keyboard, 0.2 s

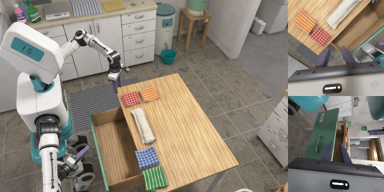R -358 1270 670, 44 30 84, 37 -92 13, 30. L -167 1046 994, 0 100 0, -30 0 -95, 51. Base. Camera 2077, 0 75 66, 100 -1 0

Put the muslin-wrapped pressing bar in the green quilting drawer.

R> d6 r6 i1 l2
